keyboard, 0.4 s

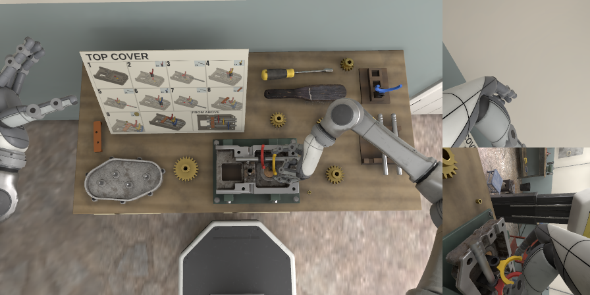R 146 942 121, -76 65 2, 1 4 -100, 36, tips 12 13 134, 16 82 136, 7 48 68, -11 46 60. L -298 542 228, 79 -9 60, 60 -3 -80, 104, tips 9 10 133, 25 -112 135, 7 -113 135, -11 -113 131. Base. Camera 1051, -1 98 18, 100 1 0

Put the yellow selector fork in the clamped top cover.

R> z6 thumb -1 -23 2 index -2 24 3
